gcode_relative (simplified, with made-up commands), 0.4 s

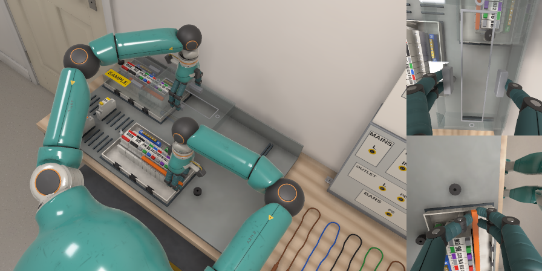R 369 73 84, -10 0 -100, -99 -6 10, 4, tips 0 -10 144, 12 11 147, -12 11 146. L 589 242 170, 0 0 -100, 100 7 0, 103, tips 0 61 146, 12 -59 147, -12 -59 147. Base. Camera -75 -328 1126, 48 35 -80, 65 -76 6

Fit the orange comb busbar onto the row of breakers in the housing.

T1 G91 G1 X-0.6 Y0.3 Z-7.7 A0.0 B0.0 C0.0 S0.0
T2 G91 G1 X0.0 Y0.0 Z0.0 A0.0 B0.0 C0.0 S88.3
